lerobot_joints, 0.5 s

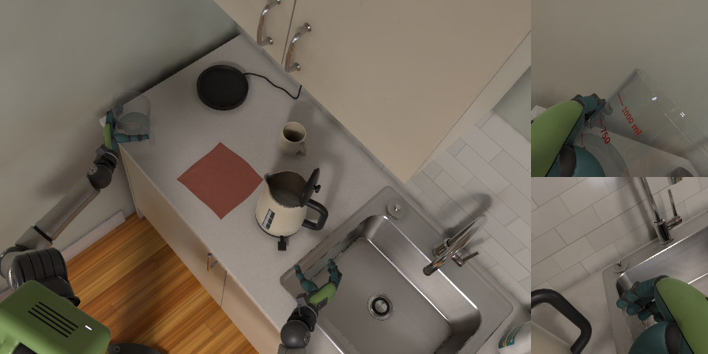R joints 61 27 -67 86 30 -31 109, 695 32 136, 24 87 -43, 97 -26 0, 80, tips 15 -1 124, 21 94 126, 4 94 126, -13 95 121, -28 96 107. L joints -22 27 38 103 -29 -30 148, 403 701 64, 96 27 -12, 27 -96 -1, 96, tips 15 22 117, 21 -118 115, 4 -119 117, -12 -118 115, -28 -115 94. Camera 246 -233 1530, 28 36 -89, 90 -42 11
{"right_j1.pos": 60.7, "right_j2.pos": 27.1, "right_j3.pos": -67.3, "right_j4.pos": 86.4, "right_j5.pos": 30.4, "right_j6.pos": -31.3, "right_j7.pos": 109.4, "right_grip.pos": 83, "right_thumb_x.pos": 14.7, "right_thumb_y.pos": -0.8, "right_thumb_z.pos": 124.4, "right_index_x.pos": 21.2, "right_index_y.pos": 94.3, "right_index_z.pos": 125.8, "right_middle_x.pos": 3.7, "right_middle_y.pos": 94.3, "right_middle_z.pos": 125.7, "right_ring_x.pos": -12.9, "right_ring_y.pos": 94.9, "right_ring_z.pos": 121.3, "right_little_x.pos": -27.6, "right_little_y.pos": 95.7, "right_little_z.pos": 106.7, "left_j1.pos": -21.5, "left_j2.pos": 26.7, "left_j3.pos": 37.8, "left_j4.pos": 102.8, "left_j5.pos": -29.0, "left_j6.pos": -29.9, "left_j7.pos": 147.8, "left_grip.pos": 100, "left_thumb_x.pos": 15.0, "left_thumb_y.pos": 21.8, "left_thumb_z.pos": 117.3, "left_index_x.pos": 20.8, "left_index_y.pos": -118.5, "left_index_z.pos": 115.3, "left_middle_x.pos": 4.0, "left_middle_y.pos": -118.9, "left_middle_z.pos": 116.6, "left_ring_x.pos": -12.4, "left_ring_y.pos": -118.0, "left_ring_z.pos": 115.0, "left_little_x.pos": -28.5, "left_little_y.pos": -114.8, "left_little_z.pos": 94.5}

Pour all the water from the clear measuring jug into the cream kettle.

{"right_j1.pos": 60.7, "right_j2.pos": 27.1, "right_j3.pos": -67.3, "right_j4.pos": 86.4, "right_j5.pos": 30.5, "right_j6.pos": -31.2, "right_j7.pos": 109.4, "right_grip.pos": 83, "right_thumb_x.pos": 14.8, "right_thumb_y.pos": -0.7, "right_thumb_z.pos": 124.4, "right_index_x.pos": 21.1, "right_index_y.pos": 94.5, "right_index_z.pos": 125.8, "right_middle_x.pos": 3.7, "right_middle_y.pos": 93.7, "right_middle_z.pos": 125.7, "right_ring_x.pos": -12.9, "right_ring_y.pos": 95.1, "right_ring_z.pos": 121.3, "right_little_x.pos": -27.6, "right_little_y.pos": 95.4, "right_little_z.pos": 107.0, "left_j1.pos": -21.5, "left_j2.pos": 26.8, "left_j3.pos": 37.7, "left_j4.pos": 102.8, "left_j5.pos": -28.9, "left_j6.pos": -30.1, "left_j7.pos": 147.8, "left_grip.pos": 100, "left_thumb_x.pos": 15.1, "left_thumb_y.pos": 22.6, "left_thumb_z.pos": 117.2, "left_index_x.pos": 20.8, "left_index_y.pos": -116.4, "left_index_z.pos": 117.8, "left_middle_x.pos": 4.0, "left_middle_y.pos": -115.9, "left_middle_z.pos": 119.1, "left_ring_x.pos": -12.5, "left_ring_y.pos": -114.6, "left_ring_z.pos": 117.0, "left_little_x.pos": -28.2, "left_little_y.pos": -109.8, "left_little_z.pos": 98.4}
